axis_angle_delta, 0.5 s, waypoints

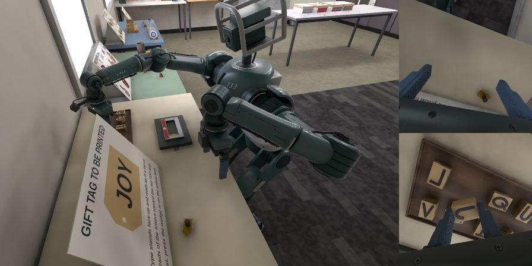R 622 -83 911, 1 1 -100, 52 -86 0, 39. L 313 328 982, 0 0 -100, 0 100 0, 110. Base. Camera 524 775 1463, -28 -75 -60, -93 36 -1

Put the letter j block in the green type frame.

right position: -15.1 0.3 3.0; rotation: -0.02 0.01 1.00 31.1; gripper: 3.1
left position: 0.0 0.0 0.0
base: 0.0 0.0 0.0
